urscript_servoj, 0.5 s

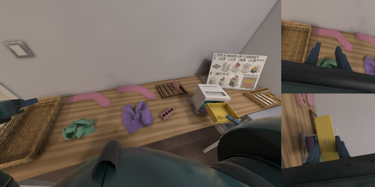R joints -36 20 57 85 133 -74 -11, 247 -538 132, 95 31 0, -2 4 100, 36. L joints 17 18 26 133 35 -99 172, 465 355 301, 83 -8 -55, -10 -100 0, 38. Torso joints 454. Base. Head -15 44. Camera 109 -21 586, 70 -19 -69, -26 -97 0
servoj([-0.6223, 0.3520, 0.9963, 1.4844, 2.3222, -1.2856, -0.1996]) # right
rq_move(173) # right
servoj([0.2881, 0.3114, 0.4531, 2.3143, 0.6036, -1.7266, 3.0024]) # left
rq_move(168) # left
set_torso([0.454])
set_base([0.000, 0.000, 0.0000])
set_head([-0.2609, 0.7680])

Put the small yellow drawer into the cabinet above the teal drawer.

servoj([-0.5903, 0.3746, 0.9764, 1.4516, 2.3131, -1.2502, -0.1613]) # right
rq_move(255) # right
set_base([0.000, 0.000, -0.0001])
set_head([-0.2589, 0.7676])
